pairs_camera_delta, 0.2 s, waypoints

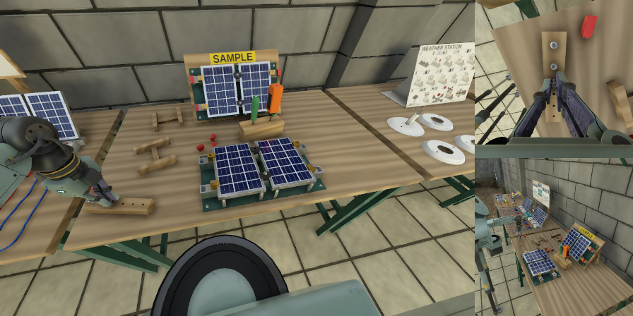R -386 122 467, 0 66 75, 4 -75 66, 8. Base. Head -11 49. Camera 1340, 0 -66 -75

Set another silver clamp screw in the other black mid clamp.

position x=+0 y=-4 z=-5 grip=-1 | base forward=+0 left=+0 turn_left=+0.0
